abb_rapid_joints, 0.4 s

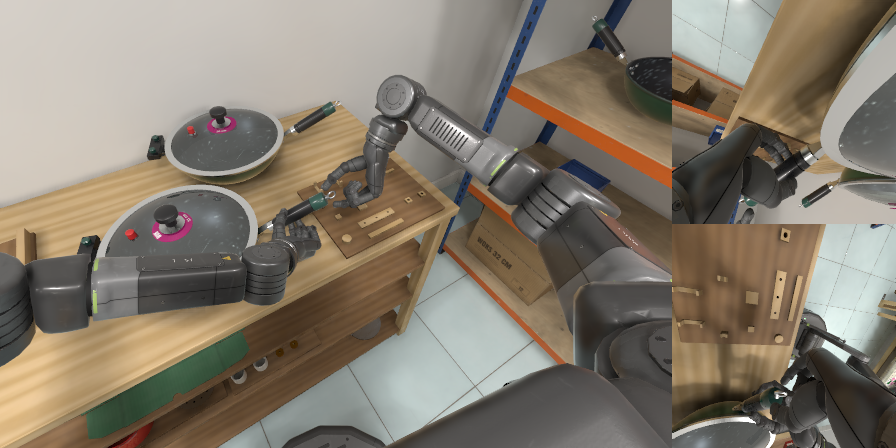R joints 56 42 -48 76 92 -95 141, 510 -206 154, 15 88 -45, -44 -35 -83, 16, tips 15 25 124, 15 69 125, 6 44 74, -10 40 66, -21 39 59. L joints 75 8 -112 92 8 -51 -53, 520 -110 107, 97 -25 -2, 13 44 89, 24, tips 15 -27 124, 24 -66 126, 6 -66 125, -10 -43 55, -22 -42 51. Torso joints 385. Base. Head -22 50. Camera 65 -31 633, 59 -24 -77, -38 -93 0
T_ROB_R: MoveAbsJ [55.7,41.9,-47.6,76.0,92.0,-95.3,140.6], vmax, fine, tool0;
T_ROB_R: g_MoveTo 16.4;
T_ROB_R: Set_thumb [14.9,25.0,124.2];
T_ROB_R: Set_index [15.2,69.0,124.9];
T_ROB_R: Set_middle [6.4,43.8,74.4];
T_ROB_R: Set_ring [-9.6,40.0,66.1];
T_ROB_R: Set_little [-21.4,39.2,59.2];
T_ROB_L: MoveAbsJ [75.3,7.8,-112.3,92.2,8.3,-50.6,-52.8], vmax, fine, tool0;
T_ROB_L: g_MoveTo 23.9;
T_ROB_L: Set_thumb [14.8,-27.1,123.9];
T_ROB_L: Set_index [23.8,-66.3,125.6];
T_ROB_L: Set_middle [6.1,-65.6,125.4];
T_ROB_L: Set_ring [-10.0,-43.1,55.5];
T_ROB_L: Set_little [-21.9,-41.9,50.9];
Set_torso [384.8];
Set_base [0.0,0.0,0.0];
Set_head [-22.0,49.9];

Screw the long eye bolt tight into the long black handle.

T_ROB_R: MoveAbsJ [52.5,45.6,-46.7,84.6,86.5,-87.8,132.4], vmax, fine, tool0;
T_ROB_R: g_MoveTo 16.6;
T_ROB_R: Set_thumb [14.9,25.1,124.2];
T_ROB_R: Set_index [15.0,69.1,124.8];
T_ROB_R: Set_middle [5.7,43.8,74.2];
T_ROB_R: Set_ring [-9.6,39.9,66.1];
T_ROB_R: Set_little [-20.7,39.2,58.5];
T_ROB_L: MoveAbsJ [75.3,7.8,-112.3,92.3,8.3,-50.7,-52.7], vmax, fine, tool0;
T_ROB_L: g_MoveTo 9.1;
T_ROB_L: Set_thumb [16.3,-41.2,119.9];
T_ROB_L: Set_index [23.4,-60.5,124.0];
T_ROB_L: Set_middle [6.1,-54.5,120.4];
T_ROB_L: Set_ring [-10.3,-42.6,55.6];
T_ROB_L: Set_little [-21.5,-41.9,50.9];
Set_base [0.0,0.1,0.0];
